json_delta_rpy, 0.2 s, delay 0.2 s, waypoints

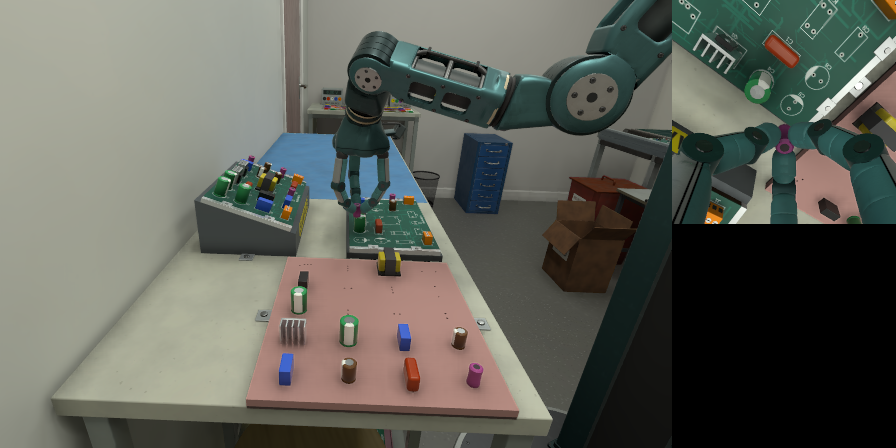R 395 -331 864, 0 1 -100, 26 96 1, 9, tips 0 -12 152, 11 6 152, -12 7 152. Base. Camera 696 234 1100, -38 -83 -40, -91 41 3

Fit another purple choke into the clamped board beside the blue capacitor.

{"arm": {"position": {"x": -47.9, "y": -95.9, "z": 0.4}, "rotation": {"roll": -0.3, "pitch": -0.3, "yaw": 0.1}, "grip": 0.00, "thumb": {"thumb_x": 0.0, "thumb_y": 7.8, "thumb_z": -3.9}, "index": {"index_x": -10.3, "index_y": -5.6, "index_z": -5.8}, "middle": {"middle_x": 10.2, "middle_y": -5.5, "middle_z": -5.3}}}
